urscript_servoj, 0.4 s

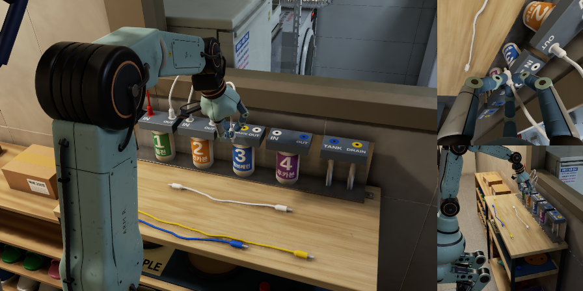R joints -1 -5 103 -10 46 6, 504 -23 193, 39 -11 -92, 92 3 39, 9, tips 0 -13 145, 10 6 145, -11 6 145. Torso joints 53. Base. Camera -277 -303 718, 76 31 -57, 34 -94 -5
servoj([-0.0152, -0.0899, 1.8055, -0.1687, 0.7948, 0.0988])
rq_move(238)
set_thumb([0.000, -0.013, 0.145])
set_index([0.010, 0.006, 0.145])
set_middle([-0.011, 0.006, 0.145])
set_torso([0.053])
set_base([0.000, 0.000, 0.0000])

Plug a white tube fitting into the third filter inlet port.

servoj([-0.0643, 0.0519, 1.5687, -0.1711, 0.8823, 0.1367])
rq_move(255)
set_thumb([0.000, 0.001, 0.136])
set_index([-0.009, -0.005, 0.131])
set_middle([0.008, -0.005, 0.132])
